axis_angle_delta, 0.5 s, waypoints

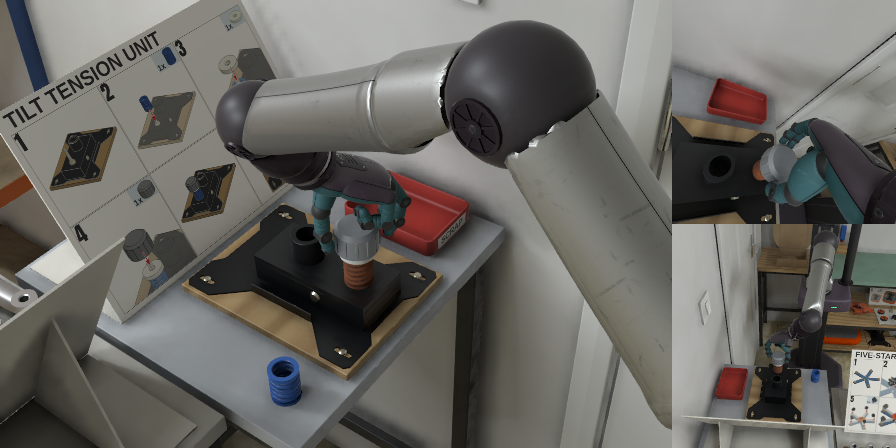R 603 -144 130, 0 0 -100, -37 -93 0, 61, tips 16 9 124, 24 84 126, 7 84 125, -10 40 66, -21 39 60. Camera 52 450 819, 54 -55 -64, -74 -67 -6

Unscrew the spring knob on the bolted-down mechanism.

position: 0.0 0.0 0.0; rotation: -0.03 -0.02 1.00 11.9; gripper: 3.3; thumb: 0.0 0.8 -0.1; index: 0.0 -0.5 -0.1; middle: -0.1 -0.6 -0.1; ring: 0.0 0.0 -0.1; little: 0.0 0.0 0.0
